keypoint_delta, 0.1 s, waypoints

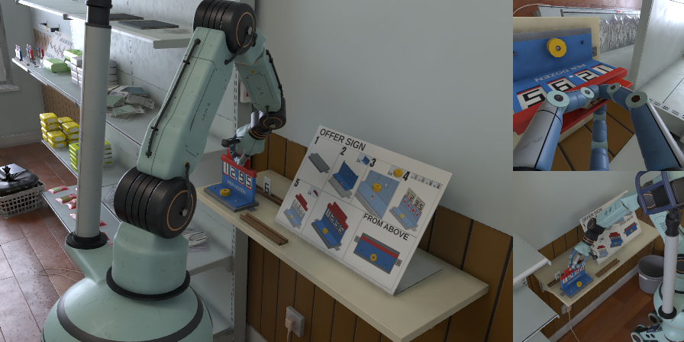R -42 532 1392, -38 74 56, 5 -59 81, 0, tips 0 -6 145, 5 3 146, -9 7 146. Base. Camera 1527, 1 38 92, 100 -3 0

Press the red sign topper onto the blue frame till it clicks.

R499506500501521474504484526t500523483i470483472m532481472 B500500500
